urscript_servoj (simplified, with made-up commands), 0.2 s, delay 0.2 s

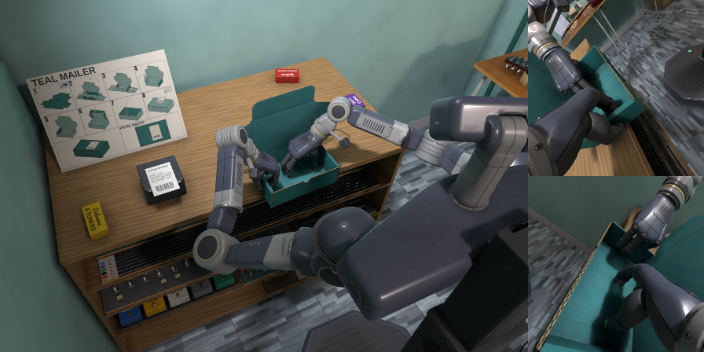R joints 13 65 -65 65 82 -73 -44, 530 44 847, 1 0 -100, 6 100 0, 69, tips 15 5 124, 24 88 125, 6 90 125, -9 41 65, -21 39 58. L joints 44 66 -67 78 88 -92 -63, 499 188 864, 2 12 -99, 2 99 12, 5, tips 15 -36 123, 23 -57 124, 6 -56 123, -11 -44 55, -22 -42 51. Torso joints 500. Base. Camera -250 533 1839, 60 -28 -75, -41 -91 1
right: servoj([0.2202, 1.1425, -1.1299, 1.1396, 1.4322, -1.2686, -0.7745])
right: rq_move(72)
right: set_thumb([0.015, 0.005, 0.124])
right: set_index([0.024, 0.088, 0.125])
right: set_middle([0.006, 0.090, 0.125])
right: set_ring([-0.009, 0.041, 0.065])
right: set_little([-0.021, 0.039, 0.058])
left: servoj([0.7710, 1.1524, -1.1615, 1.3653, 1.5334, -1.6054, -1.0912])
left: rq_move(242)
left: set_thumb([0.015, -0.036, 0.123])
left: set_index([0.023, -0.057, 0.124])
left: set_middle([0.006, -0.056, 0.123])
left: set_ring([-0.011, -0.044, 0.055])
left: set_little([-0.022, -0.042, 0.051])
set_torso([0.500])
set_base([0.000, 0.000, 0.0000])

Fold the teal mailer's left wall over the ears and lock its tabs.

right: servoj([0.2110, 1.1373, -1.1417, 1.1173, 1.4249, -1.2717, -0.7833])
right: set_thumb([0.015, 0.006, 0.124])
right: set_index([0.024, 0.089, 0.125])
right: set_middle([0.006, 0.089, 0.126])
right: set_ring([-0.010, 0.041, 0.065])
left: servoj([0.7654, 1.1421, -1.1713, 1.3463, 1.5267, -1.5987, -1.1046])
left: rq_move(255)
left: set_thumb([0.016, -0.043, 0.121])
left: set_index([0.023, -0.055, 0.123])
left: set_ring([-0.011, -0.043, 0.056])
left: set_little([-0.021, -0.041, 0.051])
set_torso([0.499])
set_base([0.000, 0.000, -0.0001])
